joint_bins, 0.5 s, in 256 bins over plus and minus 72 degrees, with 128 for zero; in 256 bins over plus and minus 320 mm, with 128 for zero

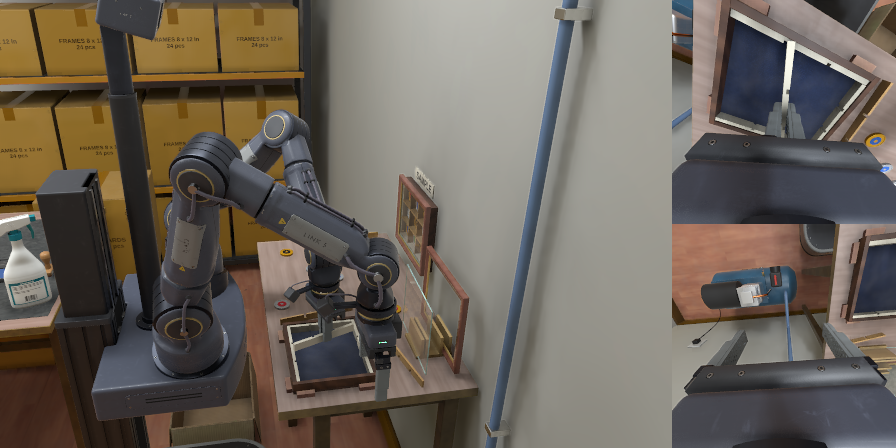R joints -3 13 -25 101 -15 61 -14, 399 -380 202, 0 0 -100, 0 100 0, 110. L joints -28 54 19 101 -44 49 96, 364 -83 70, 2 1 -100, -32 95 0, 6. Torso joints 517. Base. Camera 179 -1153 876, 17 89 -43, 98 -18 1

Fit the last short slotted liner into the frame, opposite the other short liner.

128 128 128 128 128 128 128 255 121 147 135 102 125 140 106 1 128 128 128 128
